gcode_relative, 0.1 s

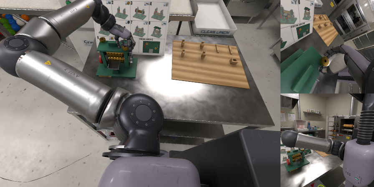R 162 -551 164, 1 1 -100, -100 3 -1, 38, tips 12 14 104, 20 64 106, 5 64 105, -9 34 55. Base. Head -86 60. Camera 56 -68 571, 4 -50 -87, -100 -7 0

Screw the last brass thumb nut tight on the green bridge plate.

G91 G1 X0.4 Y0.0 Z0.1 A-0.1 B0.1 C11.6 S37.5
